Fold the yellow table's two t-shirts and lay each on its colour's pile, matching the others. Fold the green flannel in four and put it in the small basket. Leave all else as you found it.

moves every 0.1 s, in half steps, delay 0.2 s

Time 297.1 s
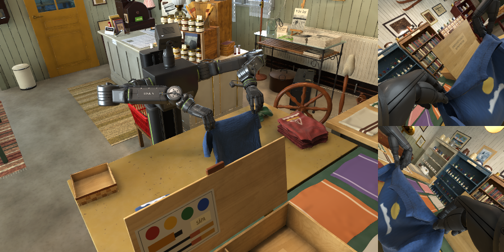C531 R507658512533592481580462453000t515534606i518546607m504541604r489538602l476539592e398624537 L556660543505592462488538592000t513464605i518453607m503455607r490462603l477460592e580634650

R475538543506500510500 L473538541512502500500
R475536543506498510500 L475534541512500502500
R475534541506500508500 L475532539510500502500
R477532539506500508500 L475530539510500502500
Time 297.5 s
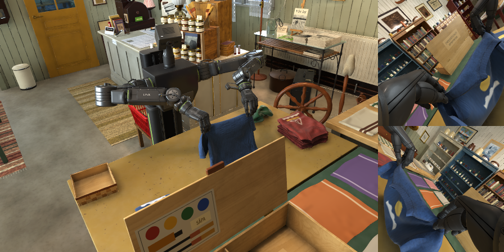C531 R503665519528595483581467452000t515535606i518546607m504541604r489538602l476539592e396625538 L552666549505595468488532594000t513464605i518453607m503455607r490462603l477460592e580636654

R477530539506500508500 L477530537508500502500
R479528537506500508500 L477528535508500500500
R479526535504500508500 L479524533508500500500e500498508
R479522533504500506500 L479522533508500500500
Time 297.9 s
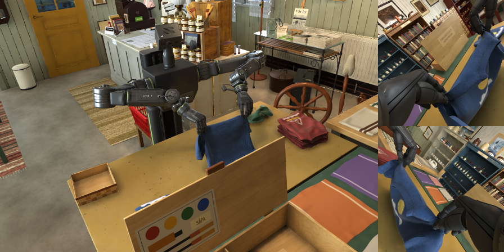C531 R498672527523597487583474451000t515535606i518546607m504541604r489538602l476539592e393627538 L548673557503596474487526596000t513464605i518453607m503455607r490462603l477460592e581638657

R479520533504500506500 L479522533508500502500
R481520531504500506500 L479520529508502502500
R487514524 L487512520
L494506510504500500500
